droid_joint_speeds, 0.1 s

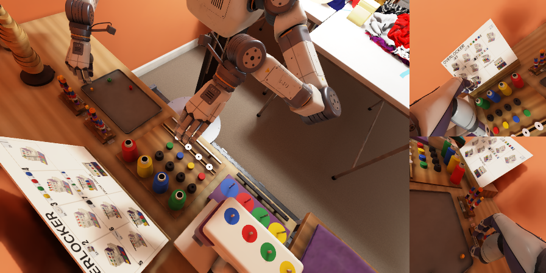R joints 40 50 -55 103 57 -52 4, 543 -191 867, 0 0 -100, 77 64 0, 21, tips 15 29 125, 23 64 125, 7 65 126, -10 40 66, -21 39 59. L joints 43 62 -30 126 55 -90 45, 500 290 1074, 0 0 -100, -100 0 0, 96, tips 15 12 123, 21 -106 124, 4 -106 125, -13 -107 122, -28 -104 102. Torso joints 746. Base. Camera 790 448 1550, -50 -19 -85, -65 73 22

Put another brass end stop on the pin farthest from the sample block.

[-0.24, -0.02, -0.05, -0.36, 0.15, 0.41, -0.36, 0.78, 0.000, 0.000, 0.000, 0.000, 0.000, 0.000, 0.000, 0.000, 0.000, 0.000, 0.000, 0.000, 0.000, 0.000, 0.000, 0.00, 0.00, 0.00, -0.01, 0.00, 0.00, 0.00, 0.00, 0.000, 0.000, 0.000, 0.000, 0.000, 0.000, 0.000, 0.000, 0.000, 0.000, 0.000, 0.000, 0.000, 0.000, 0.000, 0.001, 0.000, 0.000, 0.00]
